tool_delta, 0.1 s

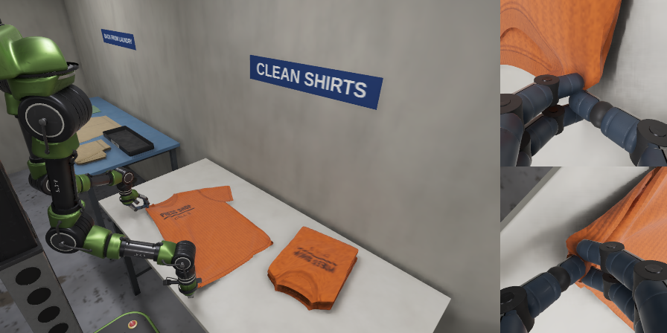R -229 956 766, -9 83 56, -12 -56 82, 0, tips 0 -5 145, 12 3 147, -12 4 146. L -574 982 1291, 41 82 39, -60 57 -57, 0, tips 0 -2 140, 12 -8 146, -12 -3 144. Base. Camera 1017, 0 50 87, 100 1 0

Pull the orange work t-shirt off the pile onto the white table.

R518479508506502497501t500526483i500476487m500479488 L500501500499500500500t500484490i500519490m500516491 B500500500
